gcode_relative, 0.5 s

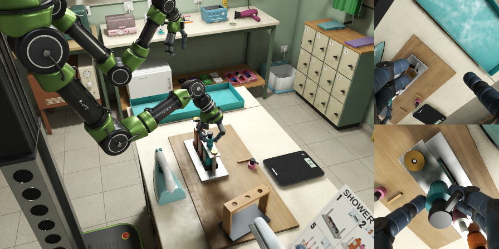R 587 -90 189, 0 1 -100, -87 49 1, 32, tips 0 -20 146, 12 23 147, -12 34 146. L 556 278 434, 0 0 -100, 79 62 0, 69, tips 0 44 146, 12 -43 147, -12 -43 147. Base. Camera 236 -1040 1006, 21 78 -59, 96 -28 -3

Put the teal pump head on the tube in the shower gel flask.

T1 G91 G1 X0.2 Y0.3 Z-10.6 A0.0 B0.0 C0.0 S16.8
T2 G91 G1 X0.0 Y0.0 Z0.0 A0.0 B0.0 C0.0 S70.1
